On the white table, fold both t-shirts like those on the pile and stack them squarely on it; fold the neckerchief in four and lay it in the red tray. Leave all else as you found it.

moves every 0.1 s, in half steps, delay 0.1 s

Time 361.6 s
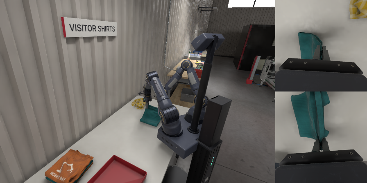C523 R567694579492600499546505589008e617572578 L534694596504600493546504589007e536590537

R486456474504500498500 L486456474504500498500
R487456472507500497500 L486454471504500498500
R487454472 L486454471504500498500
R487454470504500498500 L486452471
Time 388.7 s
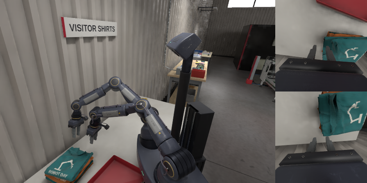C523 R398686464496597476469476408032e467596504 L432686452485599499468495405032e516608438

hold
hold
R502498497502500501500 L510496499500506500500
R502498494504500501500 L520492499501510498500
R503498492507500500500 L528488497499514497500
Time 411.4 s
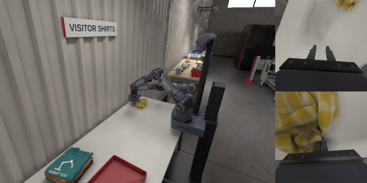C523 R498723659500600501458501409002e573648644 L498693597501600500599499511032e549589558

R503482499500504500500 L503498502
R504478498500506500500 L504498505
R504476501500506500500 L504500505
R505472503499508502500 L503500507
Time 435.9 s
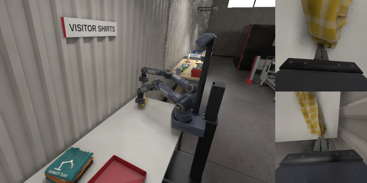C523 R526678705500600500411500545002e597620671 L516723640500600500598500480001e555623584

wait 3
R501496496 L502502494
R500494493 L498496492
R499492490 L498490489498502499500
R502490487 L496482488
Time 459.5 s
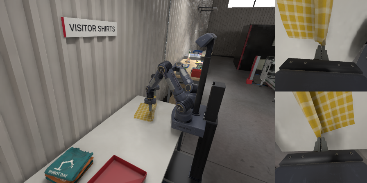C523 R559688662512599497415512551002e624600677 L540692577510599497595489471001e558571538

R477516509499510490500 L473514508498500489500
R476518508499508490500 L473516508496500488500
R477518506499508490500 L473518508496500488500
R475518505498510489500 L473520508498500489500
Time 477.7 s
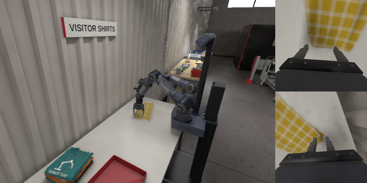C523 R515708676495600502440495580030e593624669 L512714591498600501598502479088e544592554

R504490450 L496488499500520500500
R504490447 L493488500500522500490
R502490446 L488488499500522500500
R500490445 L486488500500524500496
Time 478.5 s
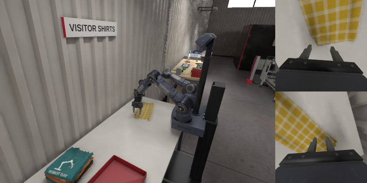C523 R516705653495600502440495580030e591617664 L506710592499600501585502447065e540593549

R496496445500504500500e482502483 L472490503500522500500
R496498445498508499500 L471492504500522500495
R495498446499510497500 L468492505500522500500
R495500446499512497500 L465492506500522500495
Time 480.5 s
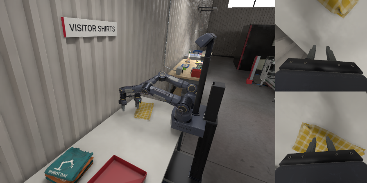C523 R508706612500600500463500593034e575619643 L470706598499600500537501407034e528621551

hold
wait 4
L504498501
hold
hold
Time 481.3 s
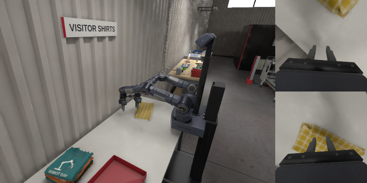C523 R508706613500600500463500593034e575619643 L470706598500600500537500407034e528622551

hold
B500500497
B500500487
B500500473
B500500460
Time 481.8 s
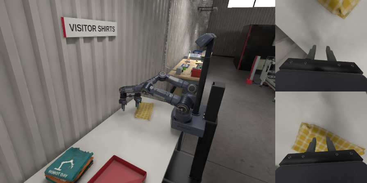C523 R509706616500600500465500594034e578619645 L471706602500600501534501406034e528622555

B500500448
B500500438
B500500430
B500500426
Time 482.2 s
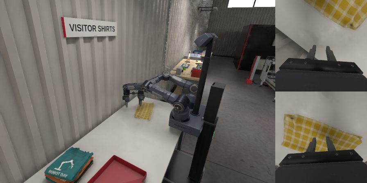C523 R521706636500600500481500598034e595619655 L481706629500600501518501402034e530622575

B500500425
B500500427
B500500429
B500500438
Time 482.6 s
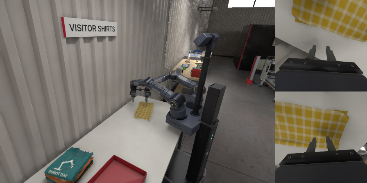C523 R541706660500600500503500600034e618619662 L501706662500600500497500400034e537622598

B500500446
R501498498 B500500458
B500500471
B500500486
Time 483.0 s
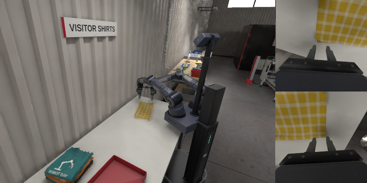C523 R559706674500600500518500598034e632619664 L520706682500600500481500402034e543622611

hold
hold
R501502496 L501502496
R501506496 L501506491
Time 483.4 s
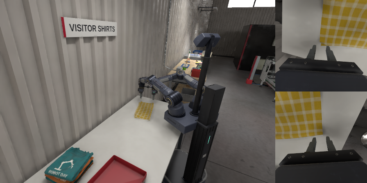C523 R559706675500600500519500598034e632619664 L520706683500600500481500402034e544622612

R498512492 L499510487
R498516492 L498514484500498500500
R497520491500498500500 L498516484
R498520492 L498518484
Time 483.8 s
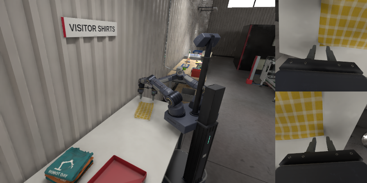C523 R559709673500600500519500598034e631621663 L520709680500600500481500402034e542621610

R498520492 L499518487
R498520492500498500496 L501520488500498500500
R497522493 L499520490
R501520496 L500520493500498500496
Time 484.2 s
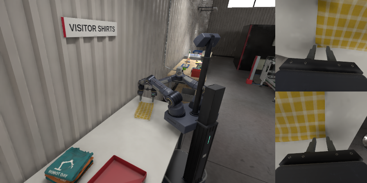C523 R558714672500600500517500599034e629624663 L519713678500600500482500402034e541622610

R502520497 L502520494
R502520497 L502522494
R499520497 L501522496
R500518500 L502520497
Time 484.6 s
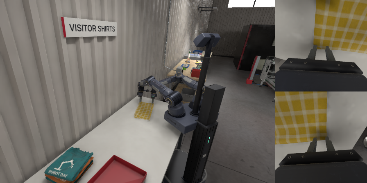C523 R558718671500600500517500599030e628626663 L519718677500600500483500401030e540624610

R500516500 L502514497
R501510498 L502510497
R502504497
L501500498
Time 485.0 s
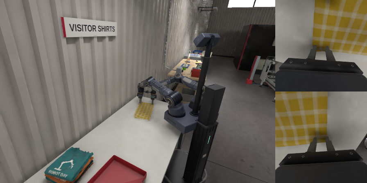C523 R557721671500600500517500599030e627628663 L519721677500600500483500401030e540626610

hold
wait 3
R502498501 L503498499
hold
L503498499
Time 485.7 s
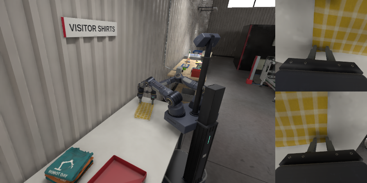C523 R557721672500600500517500599030e627628663 L519721677500600500483500401030e540626610

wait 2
R503500499 L503500499
R503502499 L503502499
R503504499 L501504498
R501504498 L501504498
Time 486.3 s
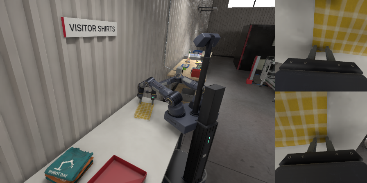C523 R558722672500600500517500599030e627628663 L519722677500600500483500401030e541627611

R501506498 L501506498
R501506498 L501506498
R501506498 L502506497
R501506498 L502506497
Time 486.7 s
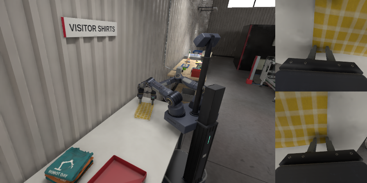C523 R557723672500600500517500598030e627629663 L519723677500600500483500401030e541628611

hold
L502508497
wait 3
L502506497497500501500
hold
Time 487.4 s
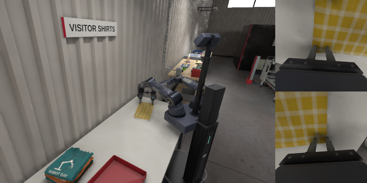C523 R557723672500600500517500598030e627629662 L519723677500600500483500401030e541629611

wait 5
R503504499
hold
hold
L502504497
R501506498
R501506498500500500496 L502506497498500499496
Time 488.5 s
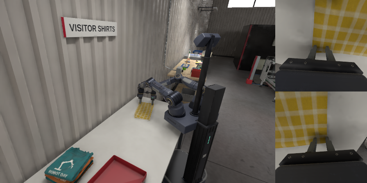C523 R557723672500600500517500599030e627629662 L519723677500600500483500401030e541629611

R502504497
L501506496497500501496
R502506497
hold
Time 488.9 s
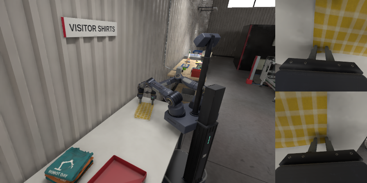C523 R557723672500600500517500598026e627629662 L519723678500600499483499401026e541629611

L502506494500500500500
hold
hold
hold
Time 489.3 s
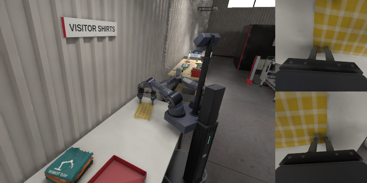C523 R557723672500600500517500598026e627629662 L519723678500600499483499401026e541629611

R502504497
hold
hold
R502506497
hold
hold
hold
hold
hold
R502504497
hold
R502506497
hold
hold
hold
hold
L503508495
hold
R502504497 L502506494
hold
R502506497
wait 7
R504504498
hold
R502506497
hold
hold
hold
hold
L503508495
hold
L503506495
hold
hold
hold
R502504497500500500495 L502506494498502499495
hold
R502506497
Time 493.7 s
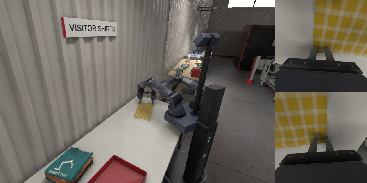C523 R557723672500600501517499598025e627629662 L519723677500600499483499402026e541629611

hold
hold
hold
R502506497498500499496 L502508494499500502495
R503506495
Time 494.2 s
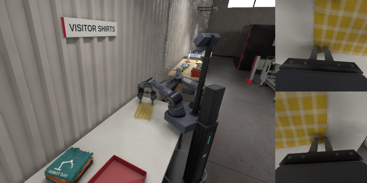C523 R557723672500600501517499598019e627629662 L519723677500600499483499402017e541629611

L503506492
L503506492498500499500
R503506495500500500495 L502506494498500499496
R502506494 L502506494
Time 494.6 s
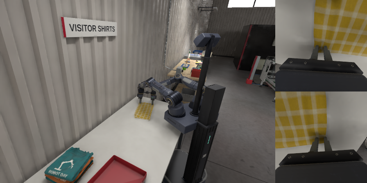C523 R557723671500600500518500598014e627629662 L519723677500600499483499402014e541628611

hold
hold
R503504495498498499495 L503508492498500499495
hold
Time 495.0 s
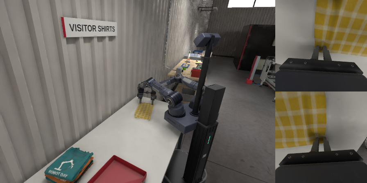C523 R557723671500600501518499598009e627629662 L519723677500600499483499402009e541628611

R503506495500500500500 L503506492
L502506494499500502500
R502506494500500500495 L500506493499500502495
R502506494 L501506491
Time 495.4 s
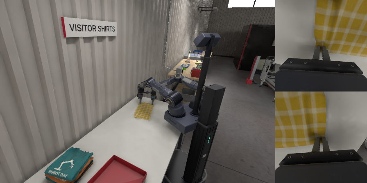C523 R557723671500600501517499598002e627628662 L519723677499600499483499401002e541628611

R502506494
hold
L502508494
hold
R503504495 L502506494
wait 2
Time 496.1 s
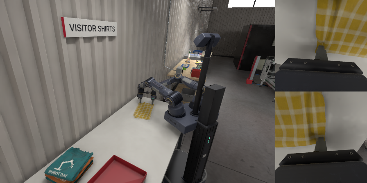C523 R557723670500600501517499598000e627628662 L519723676499600499483499401000e541628611

R502500497498500499500 L502502494
R502496497 L502498494
R502490497 L502492494
R502486497500500500540 L502486494501500498540
R502484497500500500540 L502484497501500498540
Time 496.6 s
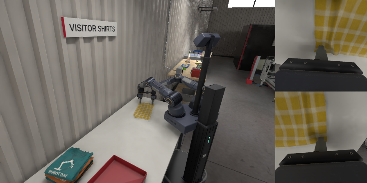C523 R557722670500600500517500598000e627627662 L519722676500600499483499401000e540626610

R501486496498500499540 L502486497500500500540
R500486493498500499540 L502486497500500500540
R501486491500500500540 L502486494500500500540
R500488486500500500532 L501488491
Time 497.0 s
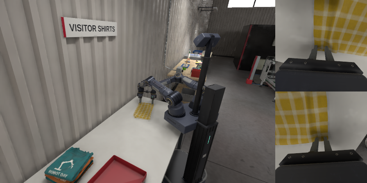C523 R557719669501600499517501598032e627625662 L519719675500600499483499401039e540623609

R499488483 L501488491
R499490483 L501490491
R500490486 L501490491
R499494490
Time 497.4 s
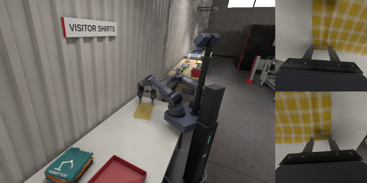C523 R557717666501600499517501598050e627624661 L519717674500600499483499401050e539621608

R502498494
hold
hold
R502502504502500501500 L502502497
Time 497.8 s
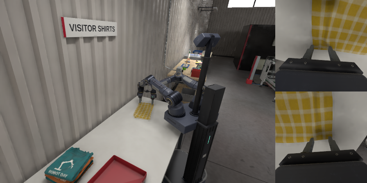C523 R557717665501600499517501598050e627623661 L518717674500600499483499401050e539620608

R503504507 L501504496
R504506508501500503500 L501506496
R503508507501500503505 L502508497502502501505
R504508505 L502510497
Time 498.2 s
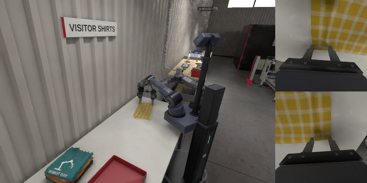C523 R557718667499600500517500598050e627624662 L518719673500600500482500402050e539621608

R502508501 L501508498
R502510501 L501508498
R503510499 L503508499
R503510499 L501508498
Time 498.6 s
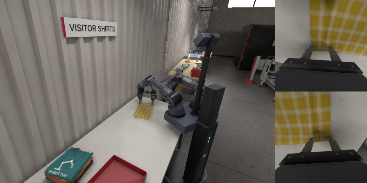C523 R557721667500600500517500598055e627625662 L518721673500600500482500402055e539622608

R501508498 L501504498
hold
R501500498 L504500498
hold
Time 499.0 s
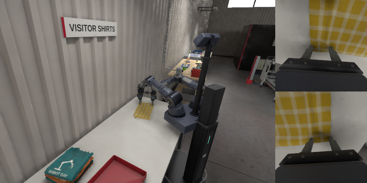C523 R557722667499600500517500598055e627626662 L518722673500600500482500402055e539623608

hold
hold
R501502498 L501500498
R501504498 L501504498
R501506498 L501506498
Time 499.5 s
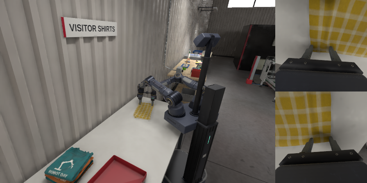C523 R557722667499600500517500598055e626627662 L518722673500600500482500402055e539623608

R501506498 L501508498
R503506499 L501506498
R503508499 L501508498
hold
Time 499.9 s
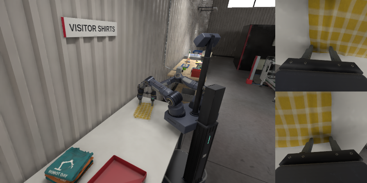C523 R557723667499600500517500598055e626627662 L518723673500600500482500402055e539624609

hold
hold
R503506499500500500496 L502508497500500500496
hold
L501506498
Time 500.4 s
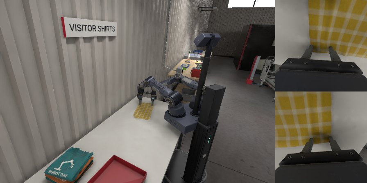C523 R557723668499600501517500598051e626627662 L518723673500600500482500402055e539624609

hold
R504504498
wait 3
R504506498
hold
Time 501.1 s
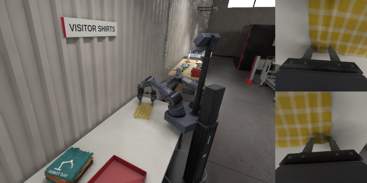C523 R557723668499600501517500598051e626627662 L518723673500600500482500402051e539624609

hold
hold
L502506497
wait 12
L502508497
hold
L502506497
hold
hold
hold
hold
hold
hold
L502508497
hold
L502506497
hold
hold
hold
hold
hold
L502508497
hold
L502506497
hold
hold
hold
hold
hold
R504506498498500499497 L502508497500500500496
R504506498498500499497
R504506498500500500497 L502506497
hold
hold
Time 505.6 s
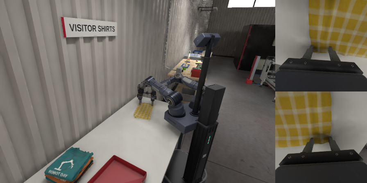C523 R557723668499600501517500598048e626627662 L518723673500600500482500402049e539624609

R504506498498500499497
hold
hold
R502506497500500500497 L502508497498500499496
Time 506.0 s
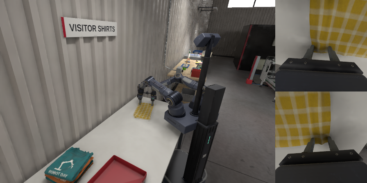C523 R557723668499600500518500598045e626627662 L518723673500600500482500402048e539624609

hold
L502506497500500500497
L502506497500500500490
R504506498498500499497 L502508497500500500497
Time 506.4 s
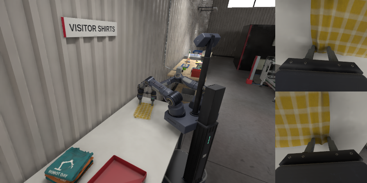C523 R557723668499600501518500598042e626627662 L518723673500600500482500402035e539624609

L504506498500500500505
hold
hold
L502508497
